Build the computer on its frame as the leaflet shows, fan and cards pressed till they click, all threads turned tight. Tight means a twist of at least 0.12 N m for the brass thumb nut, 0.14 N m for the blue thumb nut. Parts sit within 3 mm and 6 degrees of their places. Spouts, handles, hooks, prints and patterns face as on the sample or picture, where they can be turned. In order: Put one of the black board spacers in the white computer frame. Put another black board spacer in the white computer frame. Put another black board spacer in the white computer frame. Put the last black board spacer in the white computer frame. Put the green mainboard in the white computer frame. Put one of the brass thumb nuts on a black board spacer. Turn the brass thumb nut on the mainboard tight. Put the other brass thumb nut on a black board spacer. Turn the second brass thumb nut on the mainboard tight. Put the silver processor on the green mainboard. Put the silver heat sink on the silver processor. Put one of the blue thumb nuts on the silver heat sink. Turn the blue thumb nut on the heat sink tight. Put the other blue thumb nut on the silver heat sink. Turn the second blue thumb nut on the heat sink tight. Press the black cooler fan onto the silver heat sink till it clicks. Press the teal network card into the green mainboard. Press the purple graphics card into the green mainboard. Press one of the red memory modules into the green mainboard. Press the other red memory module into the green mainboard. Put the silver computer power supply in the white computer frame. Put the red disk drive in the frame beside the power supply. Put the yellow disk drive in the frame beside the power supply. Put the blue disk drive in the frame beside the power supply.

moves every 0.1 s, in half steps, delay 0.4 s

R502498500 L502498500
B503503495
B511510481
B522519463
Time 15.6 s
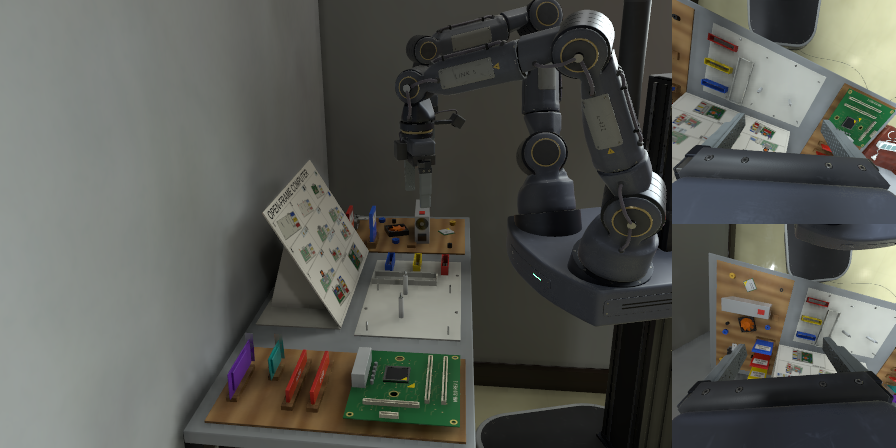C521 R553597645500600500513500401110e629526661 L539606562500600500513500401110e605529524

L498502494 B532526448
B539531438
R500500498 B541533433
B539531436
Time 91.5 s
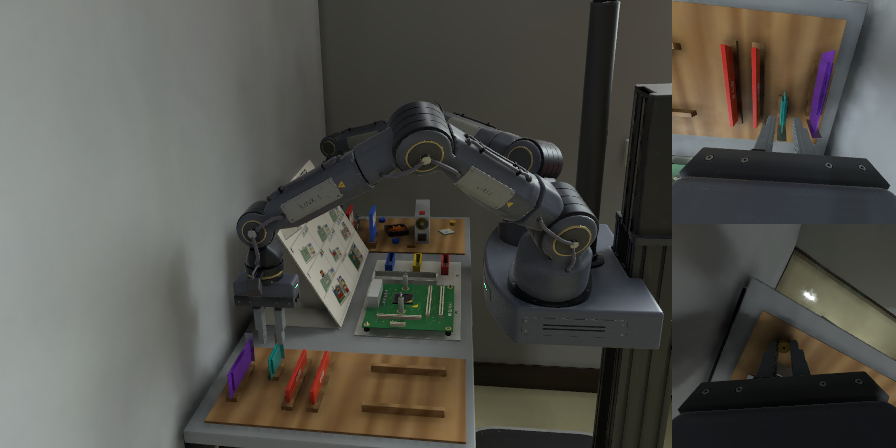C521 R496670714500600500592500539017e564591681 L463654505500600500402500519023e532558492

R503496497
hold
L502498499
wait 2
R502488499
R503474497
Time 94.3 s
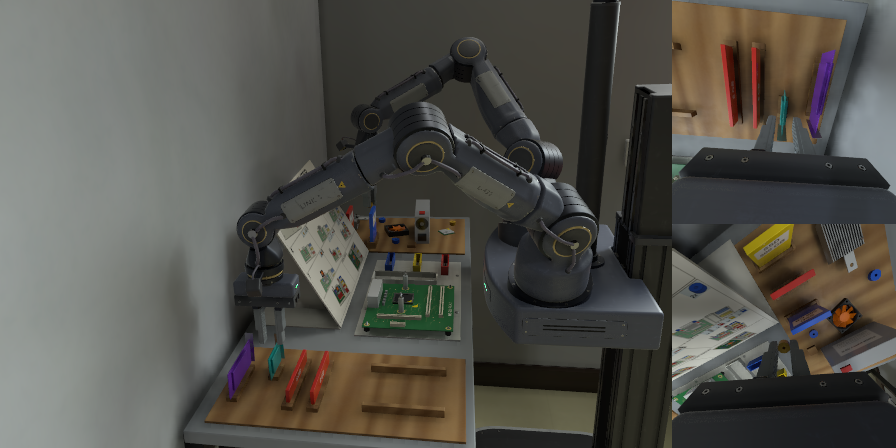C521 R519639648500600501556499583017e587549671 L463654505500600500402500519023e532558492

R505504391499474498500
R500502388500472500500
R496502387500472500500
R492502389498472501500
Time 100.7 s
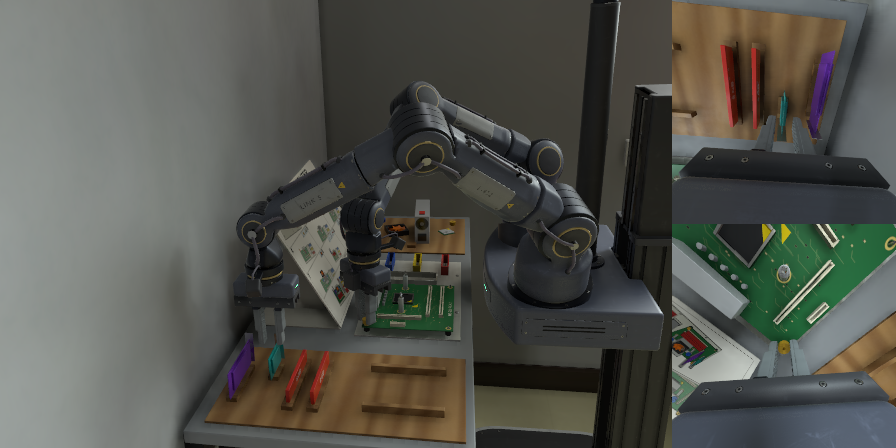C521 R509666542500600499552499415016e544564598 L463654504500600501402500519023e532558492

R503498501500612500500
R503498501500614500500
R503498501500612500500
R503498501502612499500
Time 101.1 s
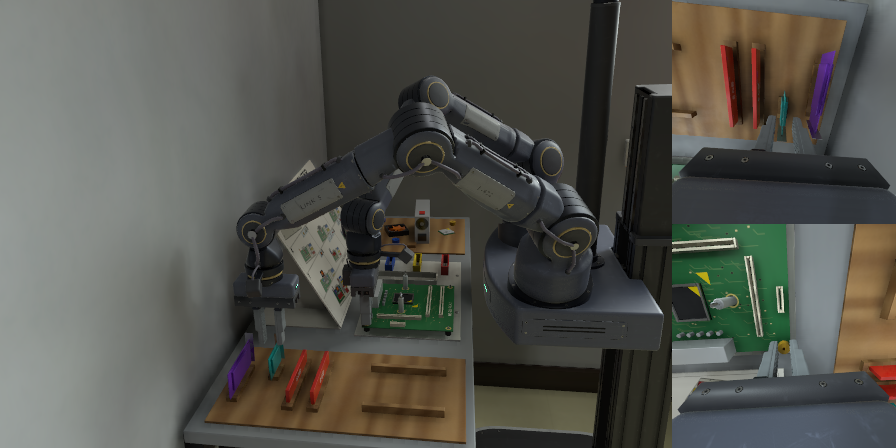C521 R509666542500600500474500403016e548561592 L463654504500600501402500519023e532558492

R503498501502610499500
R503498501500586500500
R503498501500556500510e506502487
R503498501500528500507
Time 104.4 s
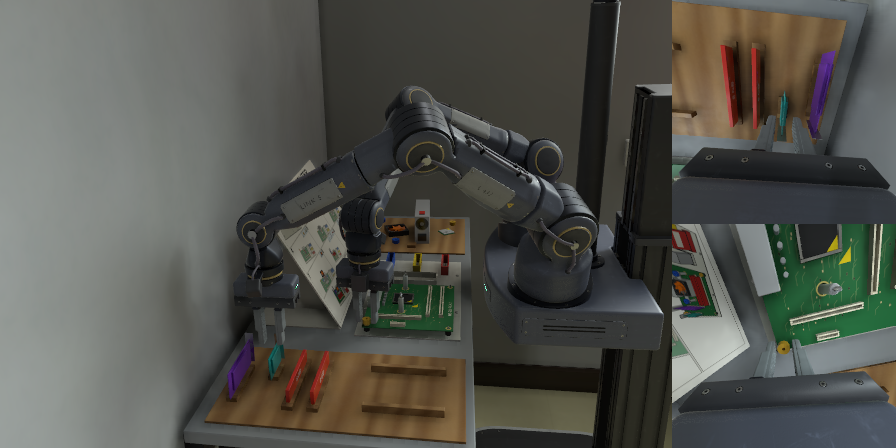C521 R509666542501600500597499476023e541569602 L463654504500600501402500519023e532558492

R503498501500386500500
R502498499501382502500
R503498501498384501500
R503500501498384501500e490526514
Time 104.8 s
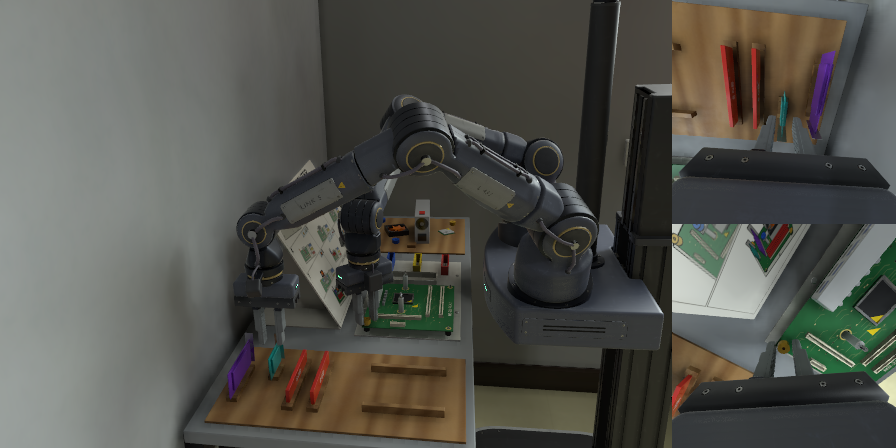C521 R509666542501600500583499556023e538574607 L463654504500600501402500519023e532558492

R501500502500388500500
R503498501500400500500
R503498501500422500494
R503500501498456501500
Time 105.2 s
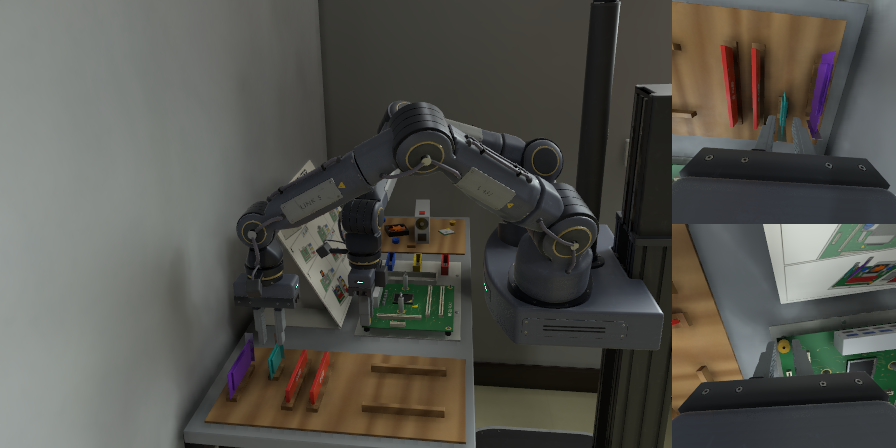C521 R509666542501600500514500599023e536578609 L463654504500600501402500519023e532558492

R503498501498482501500
hold
R501498502500506500500
R502498499500532500494e499502498
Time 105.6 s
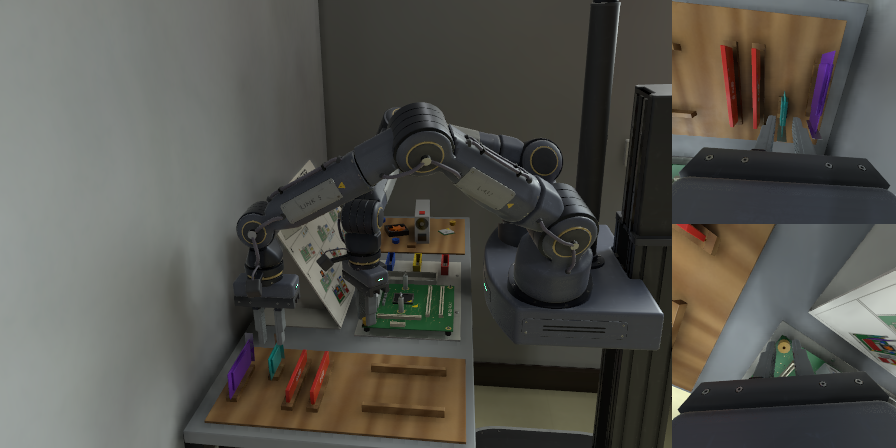C521 R509666542501600501448500585023e535581611 L463654504500600501402500519023e532558492

R502498499500560500500
R503498501500588500494
R503498501500604500500
R503498501500614500500e507482489
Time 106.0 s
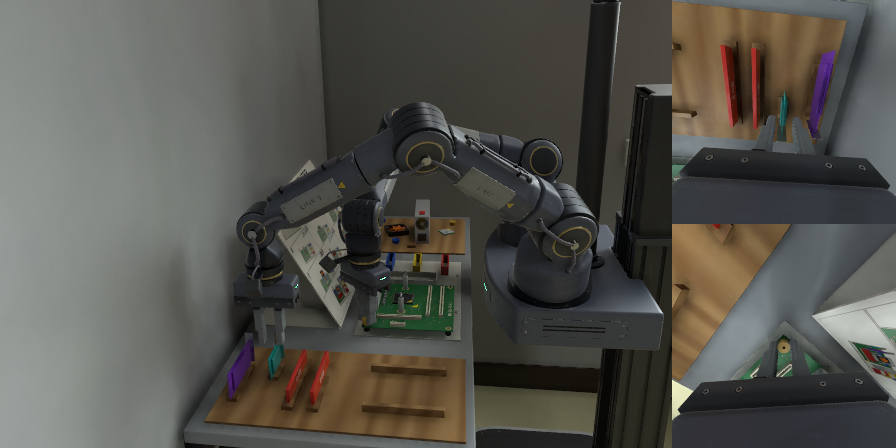C521 R509666542501600500442500582017e535581611 L463654504500600501402500519023e532558492

R503498501502616499500
R503498501502614499500
R503498501502614499500e508484487
R503498503502618499500
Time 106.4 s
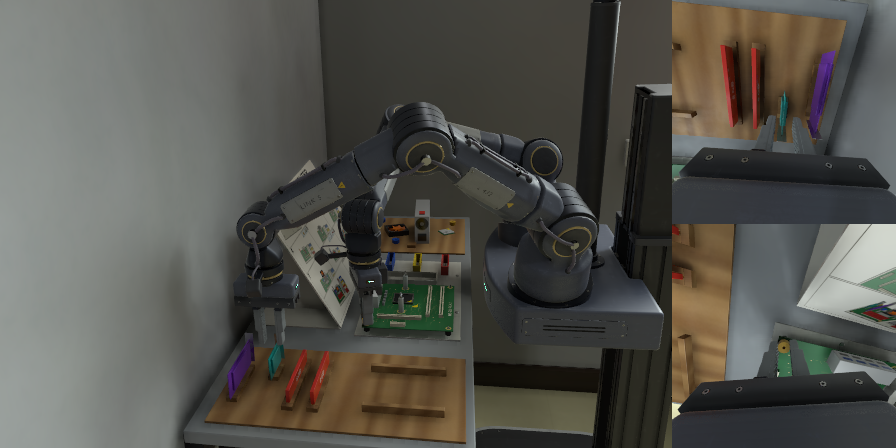C521 R509666542501600500495500600016e536579610 L463654504500600501402500519023e532558492

R503498503502618499500
R503498503502618499500
R503498503502616499500
R503498503502616499500e511482482
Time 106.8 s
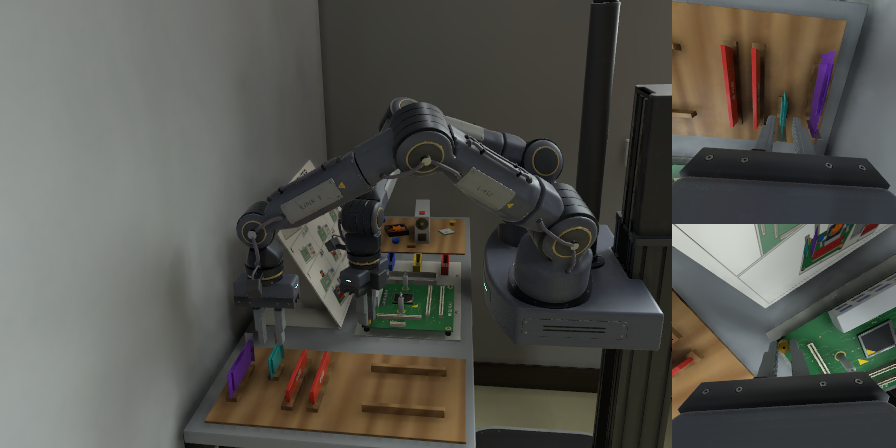C521 R509666541501600500570500572016e538575607 L463654504500600501402500519023e532558492

R503498503502614499500
R503498503500616500500
R505498503500616500500
R505498503502618499500
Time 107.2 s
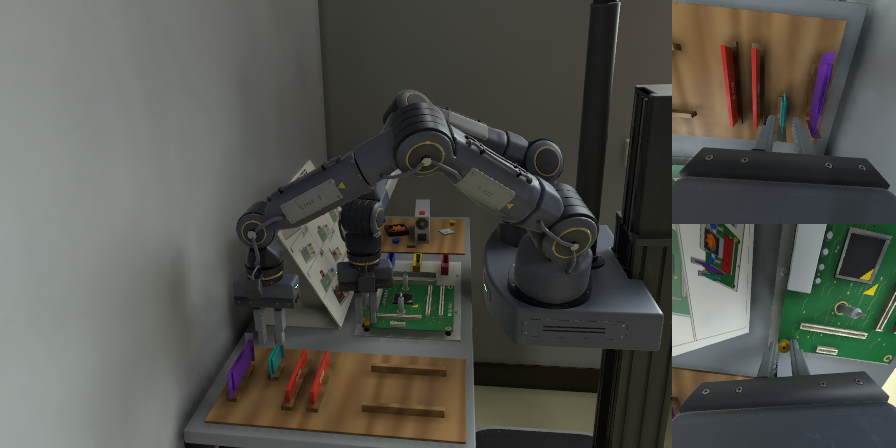C521 R509666541500600499600500495016e540570603 L463654504500600501402500519023e532558492

R505498503501616497500
R505498503499616498500e515486476
R505498503500616500500
R505498503500614500500
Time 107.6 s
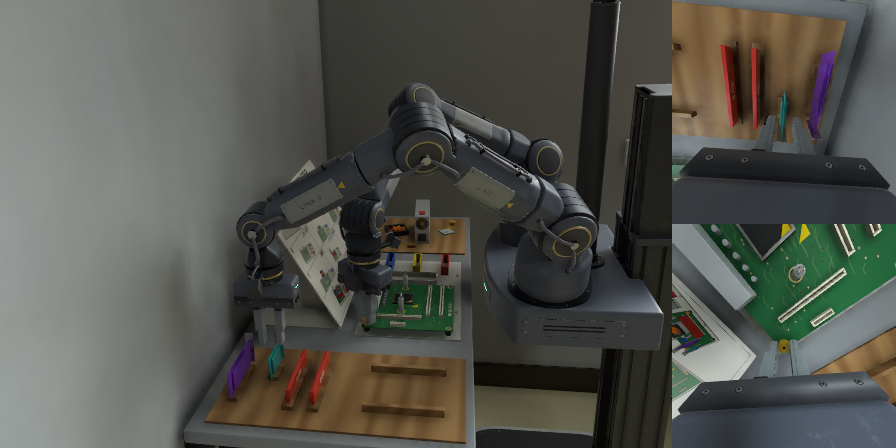C521 R509666542500600499565500424016e543565599 L463654504500600501402500519023e532558492

R504498501502614499500
R504498501501616497500
R504498501500616500500e518492473
R504498501500616500500
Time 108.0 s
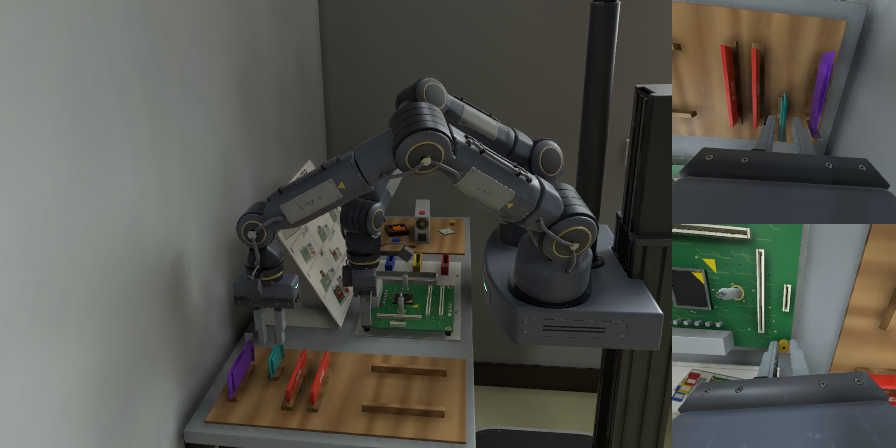C521 R509667542500600499486499401016e547561593 L463654504500600501402500519023e532558492

R504498501500610500500
R504498501500598500500
R504498501500576500510
R504498499500544500507
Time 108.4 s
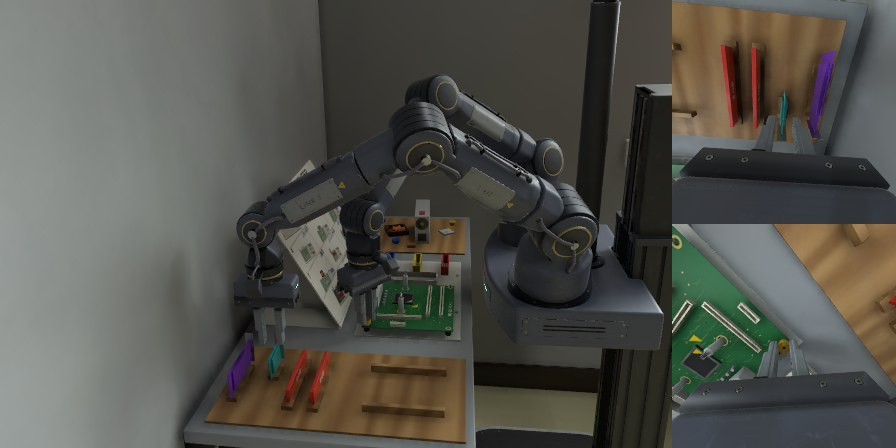C521 R509667542500600500417500444016e552559586 L463654504500600501402500519023e532558492

hold
hold
hold
R501498504
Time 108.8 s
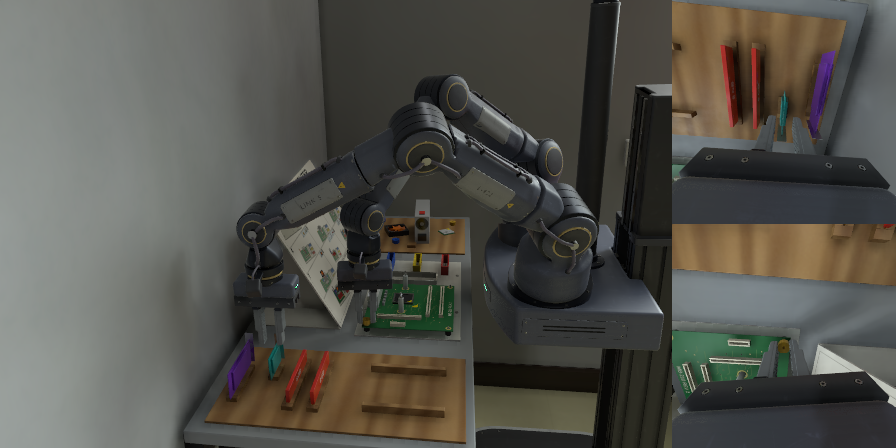C521 R509667542500600500400500510016e556557581 L463654504500600501402500519023e532558492

hold
hold
hold
R503498501500472500500
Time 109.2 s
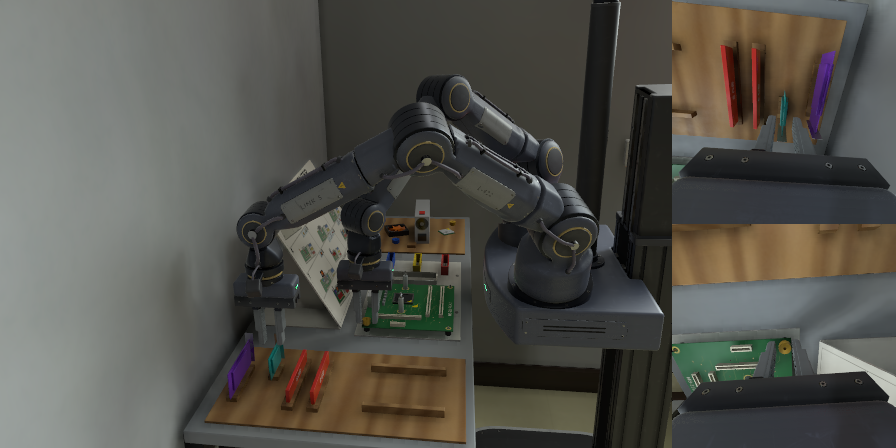C521 R509666541500600500401500516023e556557580 L463654504500600501402500519023e532558492

R503498501500440500500
R501498502500412500500
R501500502500396500500
R503498501498386501500e472512537
R503498501498386501500
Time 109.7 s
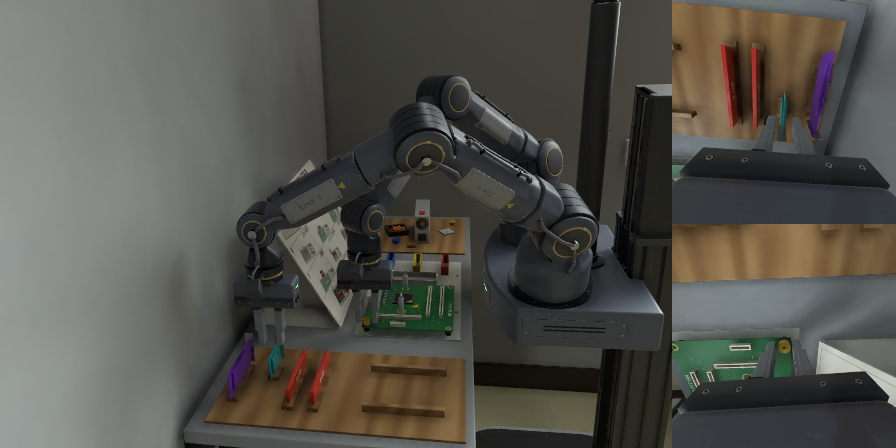C521 R509666542500600500400500509023e556557580 L463654504500600501402500519023e532558492

R501498502500386500500
R503500501500384500500
R503500501500384500500
R503498501498384501500
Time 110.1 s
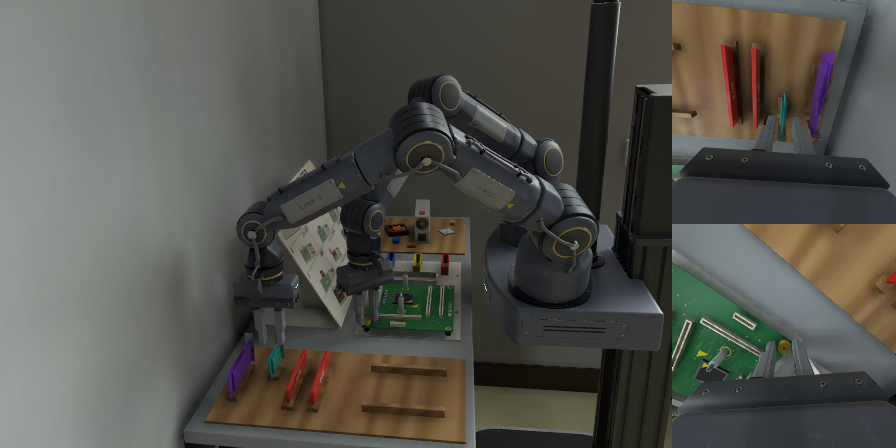C521 R509666542500600500419500442023e552559586 L463654504500600501402500519023e532558492

R503498501498384501500e475524534
R503498501500384500500
R503498501500386500500
R502498499500384500500
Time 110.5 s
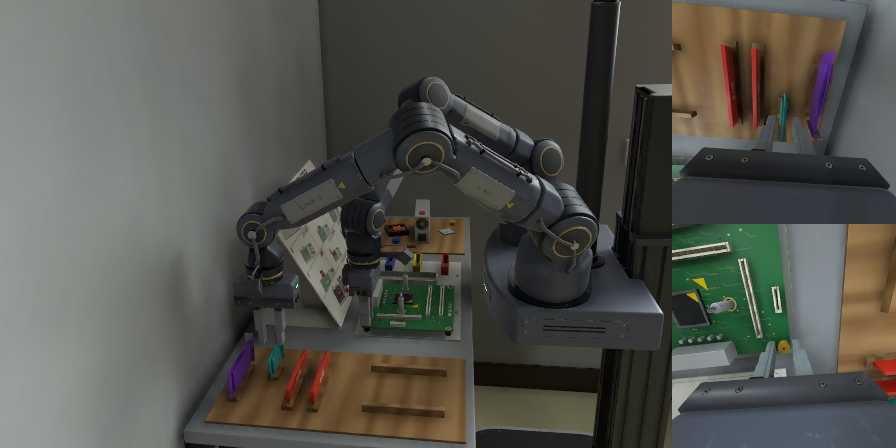C521 R509666542500600500488500401023e547561593 L463654504500600501402500519023e532558492

R503500501500386500500
R503500501498384501500
R501498502498386501500e483526525
R503498501500384500500
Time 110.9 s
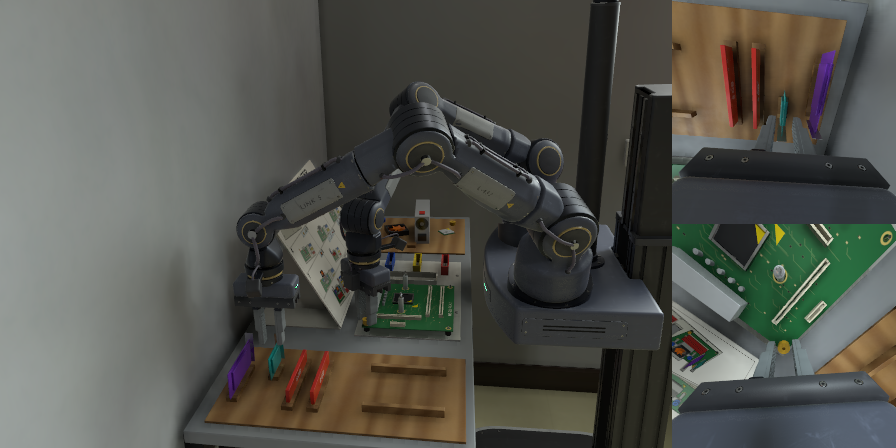C521 R509666542500600500565499424023e543566599 L463654504500600501402500519023e532558492

R503498501501384502500
R503498501498386501500
R503500501498384501500e487528519
R501500502500384500500
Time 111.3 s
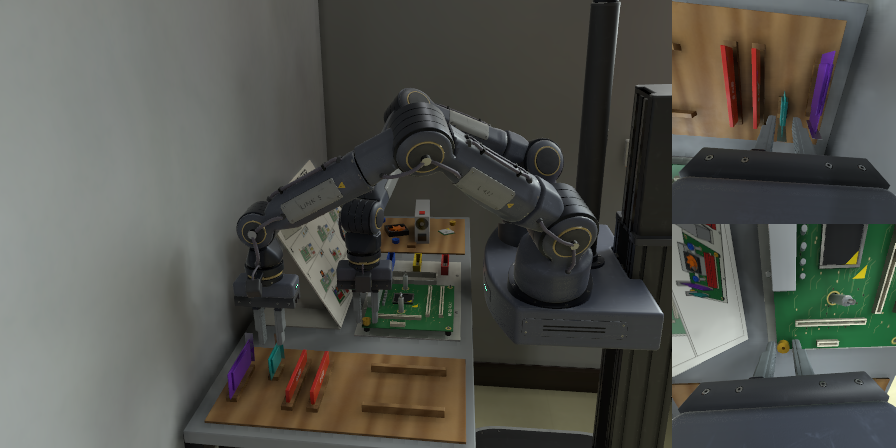C521 R509666542501600499600499497023e540570604 L463654504500600501402500519023e532558492

R503498501501384502500
R503498501500384500500
R503500501500382500500e490526514
R501500502498388501500
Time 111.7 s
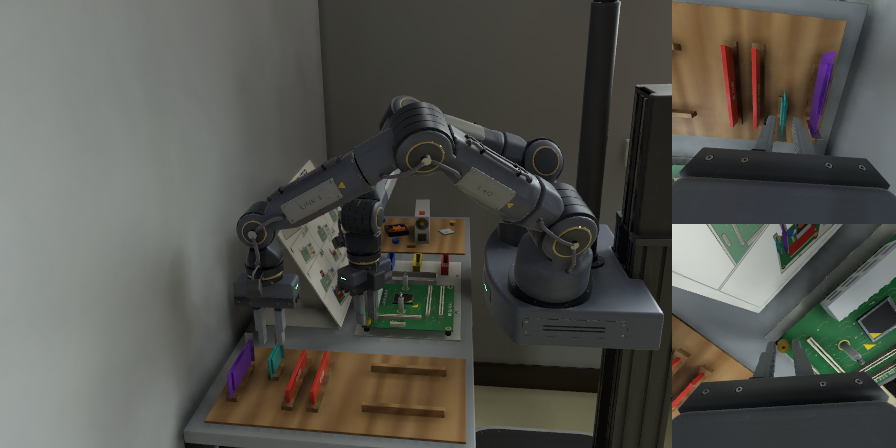C521 R509666542501600500570500571023e538575607 L463654504500600501402500519023e532558492

R503498501498402501500
R503498501500422500494
R501498502500454500500
hold
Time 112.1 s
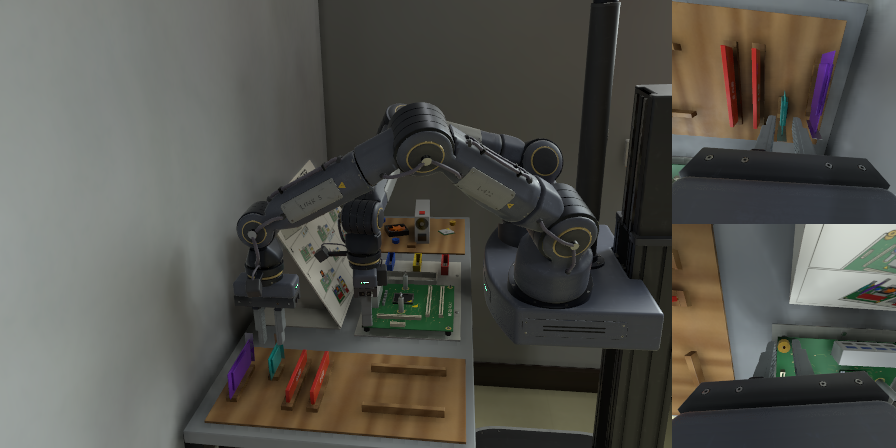C521 R509666542501600501494499600023e536579610 L463654504500600501402500519023e532558492

R503498501
R503498501500508500494
R503498501500530500500
R503498501500558500494e501496497
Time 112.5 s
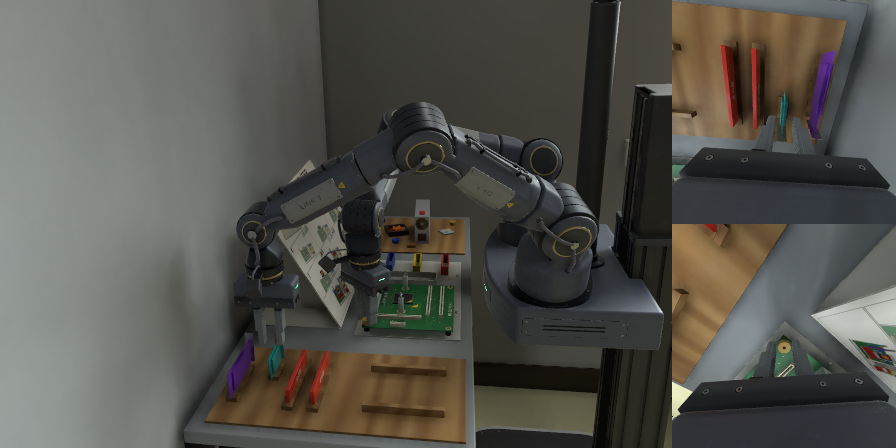C521 R509666542501600500442500582023e535582611 L463654504500600501402500519023e532558492

R503498501500586500500
R503498501500606500500
R503498501500614500500e507482489
R503498501502616499500
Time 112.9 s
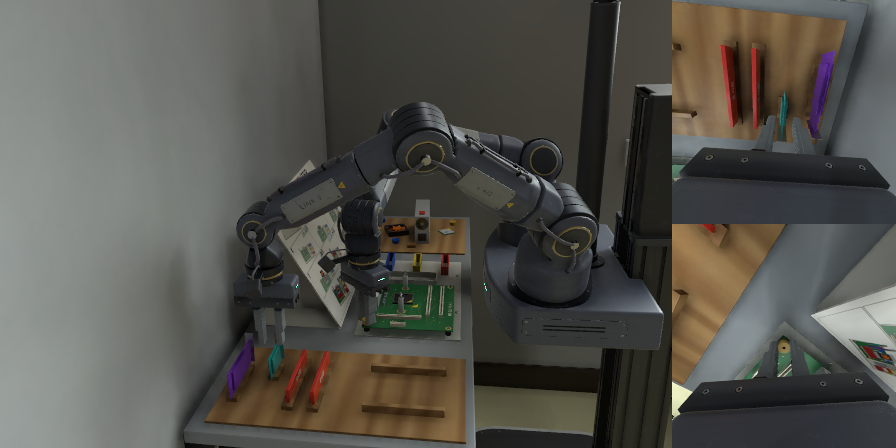C521 R509666542501600500448500586016e535581611 L463654504500600501402500519023e532558492

R503498501502616499500
R503498501502616499500e508482487
R503498501500618500500
R503498501500614500500
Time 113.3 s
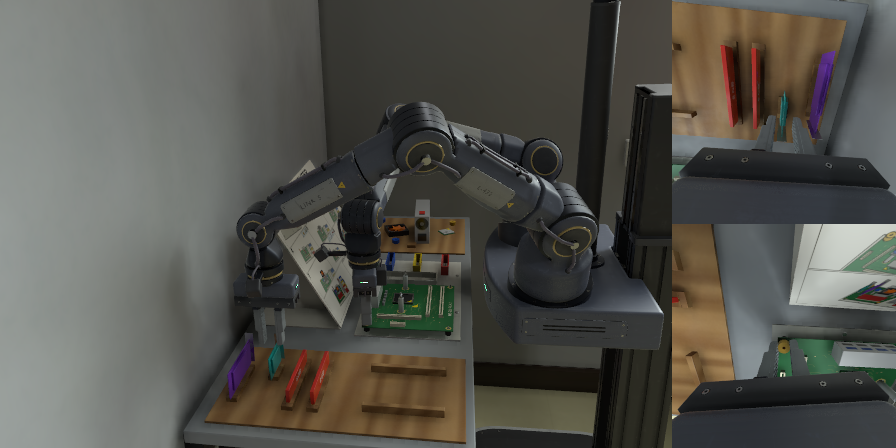C521 R509666542501600500515500599016e536578609 L463654504500600501402500519023e532558492

R503498503502616499500
R503498503502618499500
R503498503502616499500e511482482
R503498503502614499500
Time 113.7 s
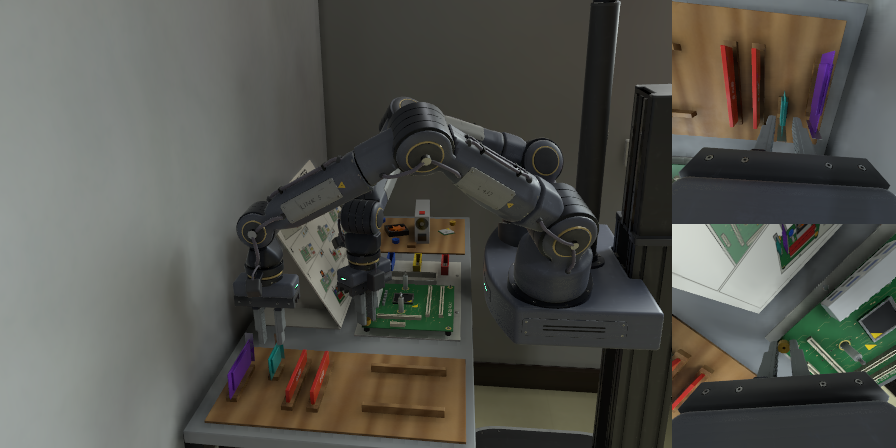C521 R509667542501600499584500555016e538574607 L463654504500600501402500519023e532558492

R503498503500616500500
R505498503500616500500
R505498503502616499500
R505498503501616497500e515486476
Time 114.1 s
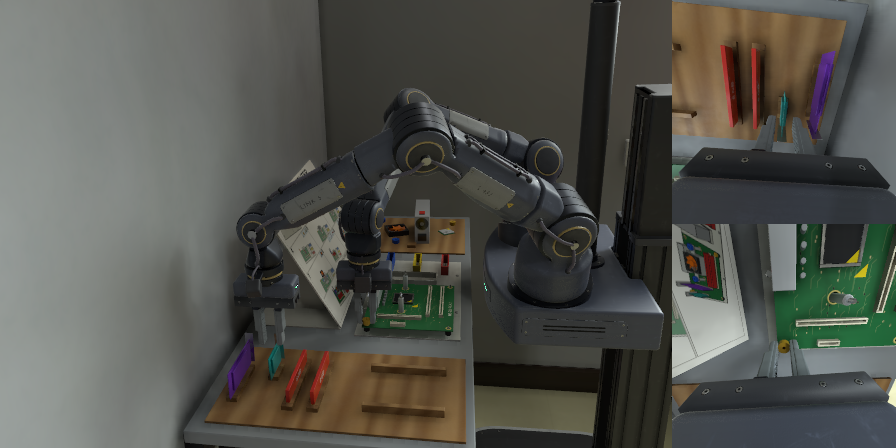C521 R509667542500600499597500476016e541569603 L463654504500600501402500519023e532558492

R504498501499614498500
R504498501500616500500
R504498501500616500500
R504498501500618500500
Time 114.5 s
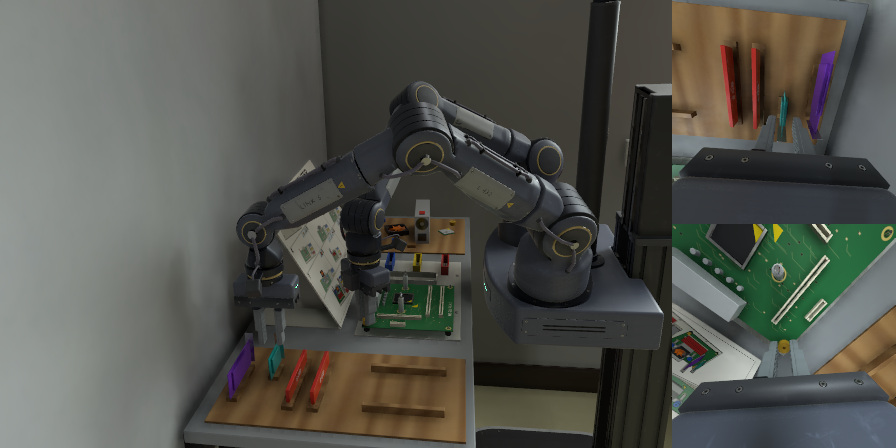C521 R509667542500600499547500412016e544564597 L463654504500600501402500519023e532558492

R504496501500616500500e518490471
R504496501502614499500
R504496501499616498500
R504496501500614500500
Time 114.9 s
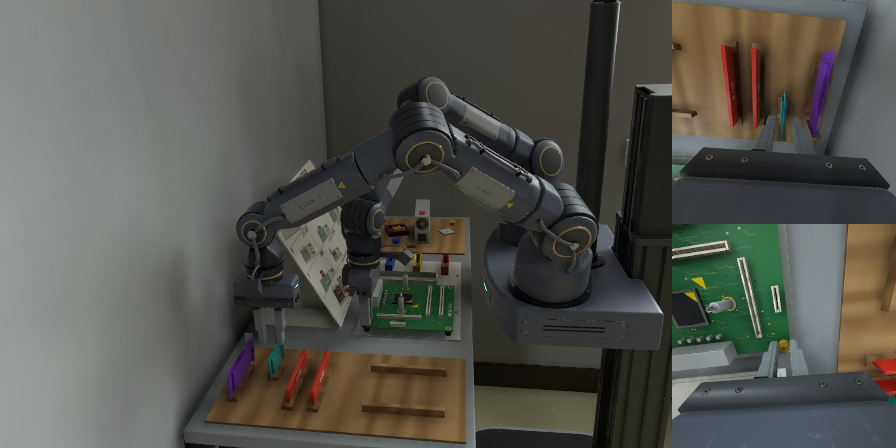C521 R509667542500600499467499406016e548561592 L463654504500600501402500519023e532558492

R504496501500598500500
R504496501500576500510
R504496501500544500507
R503496501500516500500
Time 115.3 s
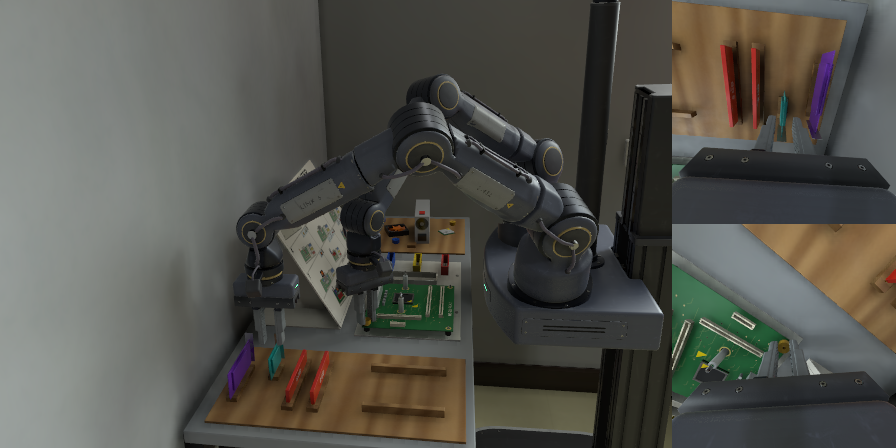C521 R509667542500600500408500461016e552558585 L463654504500600501402500519023e532558492

hold
R501500502
R503500501
hold
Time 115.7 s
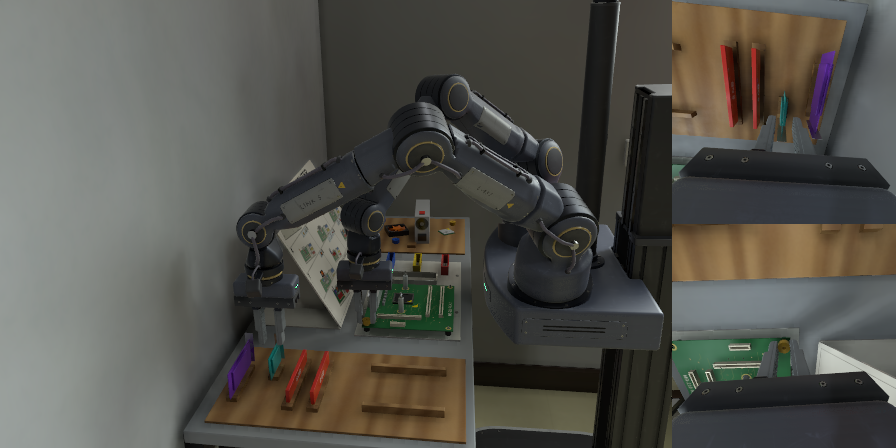C521 R509667542500600500401500515023e556557580 L463654504500600501402500519023e532558492

hold
hold
R503498501500470500500
R503498501500440500500
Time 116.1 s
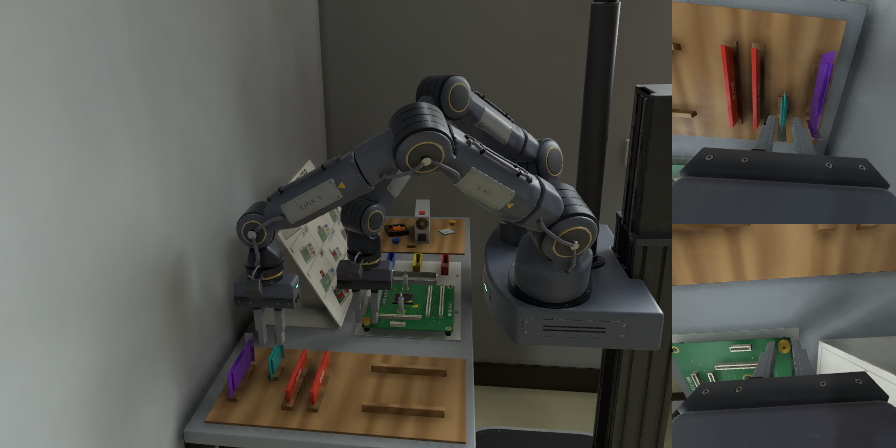C521 R509666542500600500401500516023e556557580 L463654504500600501402500519023e532558492

R501498502500412500500e477510531
R501500502500396500500
R501500502500386500500
R503498501498384501500
R503498501498384501500
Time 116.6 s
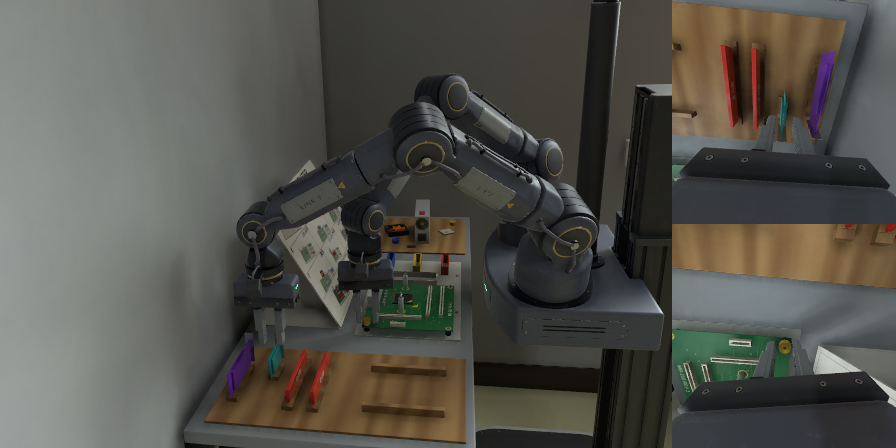C521 R509666542500600500400500496023e555557582 L463654504500600501402500519023e532558492

R503498501500384500500
R503500501500384500500
R503498501500386500500e475522532
R503498501500384500500
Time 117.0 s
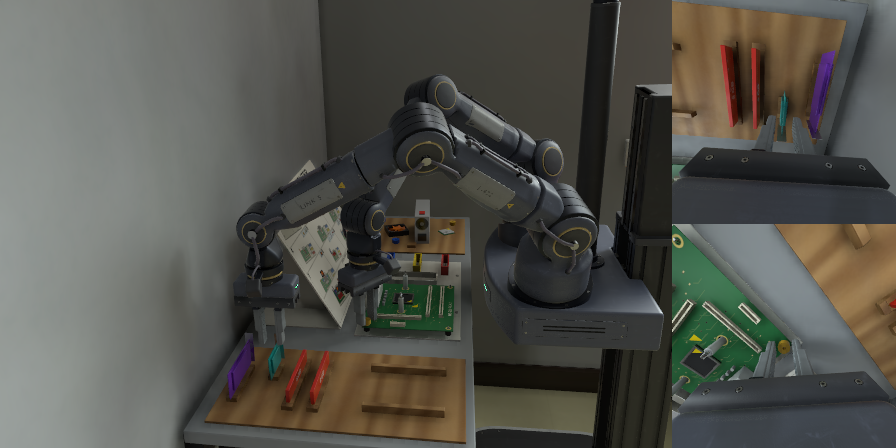C521 R509666542500600500432500427023e550560589 L463654504500600501402500519023e532558492

R503498501500384500500
R503500501500384500500
R503498501500384500500
R501498502498384501500
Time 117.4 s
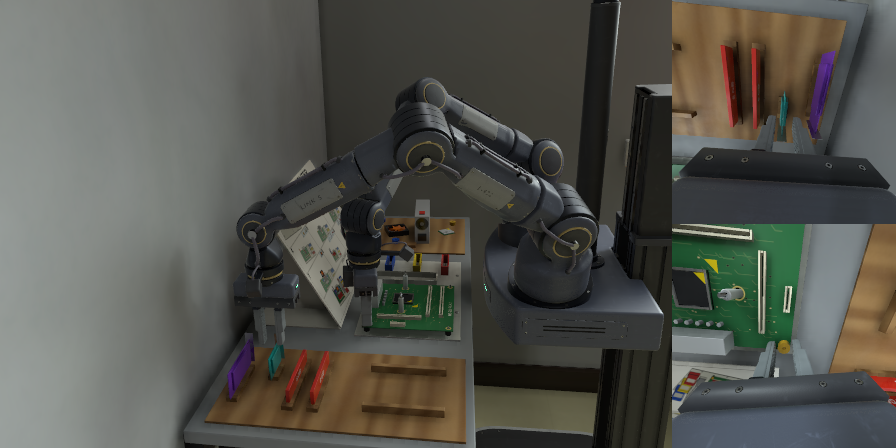C521 R509666542500600500508500400023e546563595 L463654504500600501402500519023e532558492

R501498502498384501500e482528527
R503500501500386500500
R503500501500384500500
R503498501500382500500
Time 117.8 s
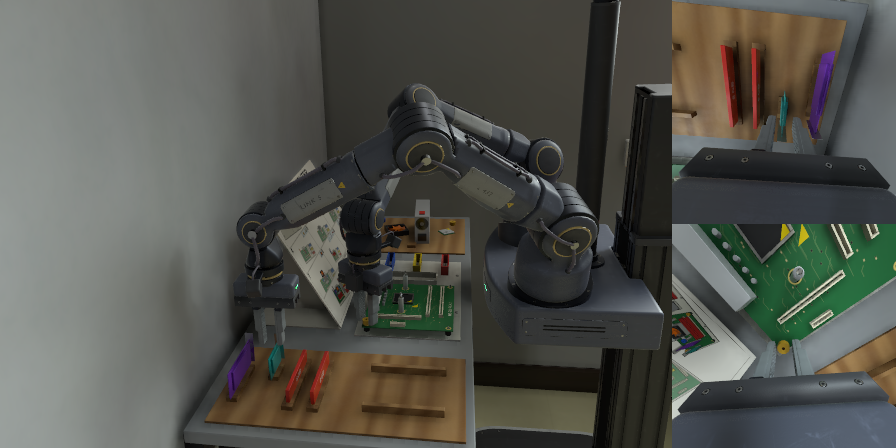C521 R509666542501600500579500439023e542567600 L463654504500600501402500519023e532558492

R503498501498384501500
R503500501498384501500e487528517
R503500501500384500500
R503498501501386502500
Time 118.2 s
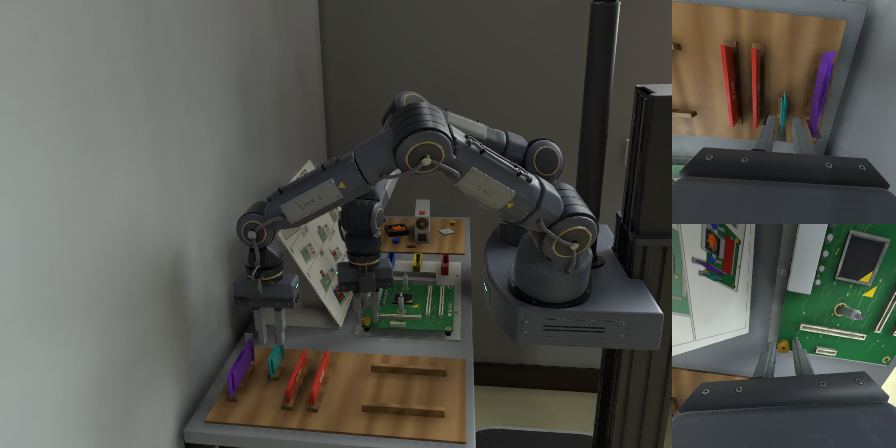C521 R509666542501600500598499517023e539572605 L463654504500600501402500519023e532558492

R503498501498386501500
R503498501498382501500e490526514
R501498502500386500500
R503498501500400500500
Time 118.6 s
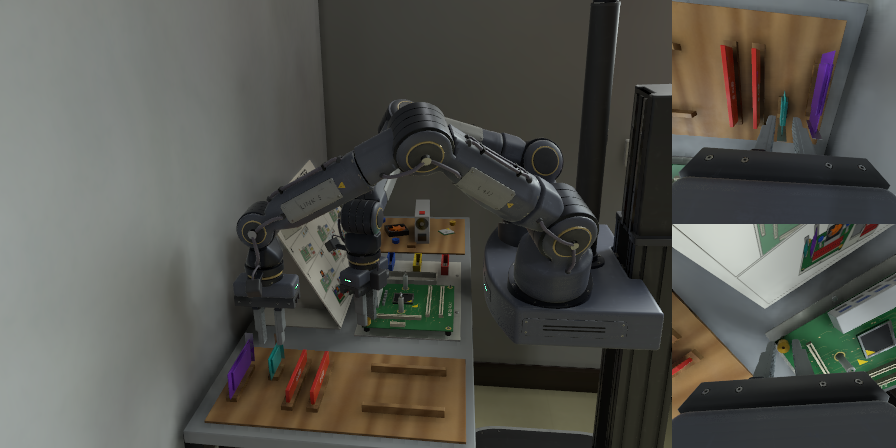C521 R509666542501600500553499585023e537577608 L463654504500600501402500519023e532558492

R503500501500424500494
R503498501498456501500
R503498501498482501500
hold
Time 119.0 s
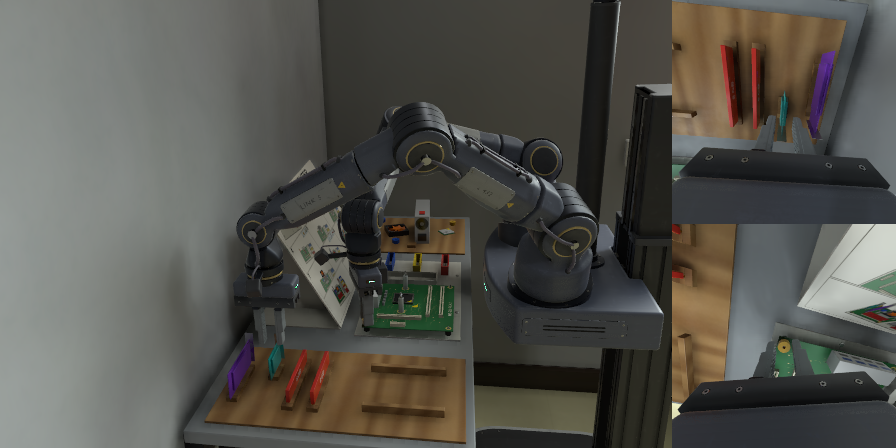C521 R509666542501600500474500597023e535581611 L463654504500600501402500519023e532558492

R503498501500506500494
R503498501500530500500e499502498
R503498501500558500494
R503498501500586500500
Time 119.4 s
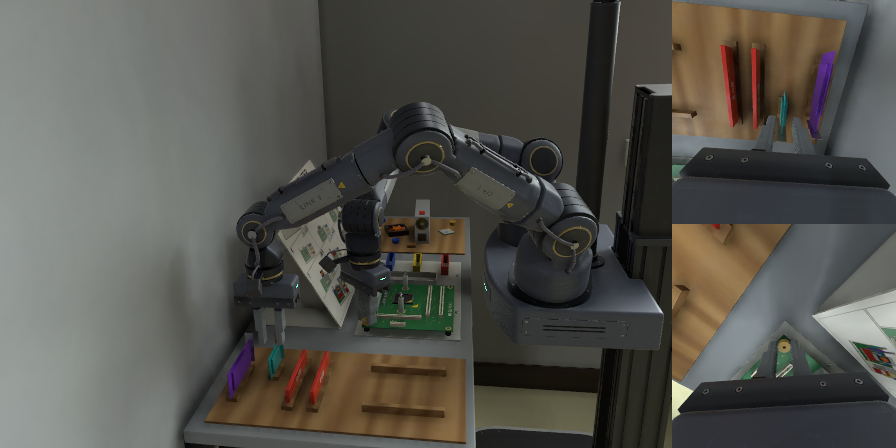C521 R509666542501600500441500581017e535582612 L463654504500600501402500519023e532558492

R503498501500606500500
R503498501502616499500e506484487
R503498501502618499500
R501498502502616499500
